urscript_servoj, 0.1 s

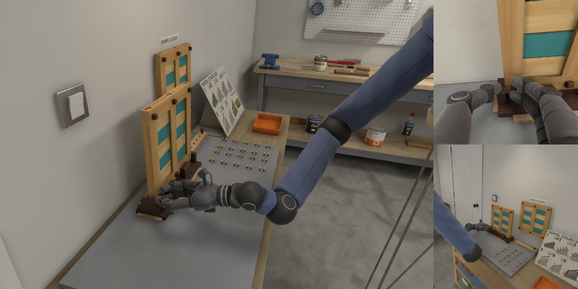R joints 28 20 -78 95 65 -42 119, 817 17 93, 97 -1 -26, -4 -99 -13, 17, tips 0 -21 176, 15 19 178, -15 19 178. Torso joints 881. Base. Camera 492 643 637, 23 -85 -46, -96 -28 4
servoj([0.4909, 0.3493, -1.3657, 1.6494, 1.1257, -0.7361, 2.0698])
rq_move(226)
set_thumb([0.000, -0.021, 0.176])
set_index([0.015, 0.019, 0.178])
set_middle([-0.015, 0.019, 0.178])
set_torso([0.881])
set_base([0.000, 0.000, 0.0000])

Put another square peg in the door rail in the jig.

servoj([0.4709, 0.3556, -1.3682, 1.6873, 1.1620, -0.7308, 2.0265])
set_middle([-0.015, 0.019, 0.177])
set_base([0.000, 0.000, 0.0002])
